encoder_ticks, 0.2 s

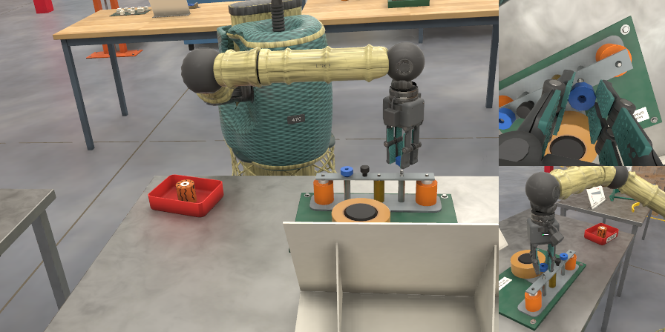R joints 113 14 81 81 -68 -91 -50, 779 103 132, 1 0 -100, 91 42 1, 29. Torso joints 461. Camera 1928 -448 754, -89 14 -44, 20 97 -10
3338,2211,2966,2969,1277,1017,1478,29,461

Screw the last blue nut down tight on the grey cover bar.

3338,2211,2967,2972,1281,1015,1473,19,461
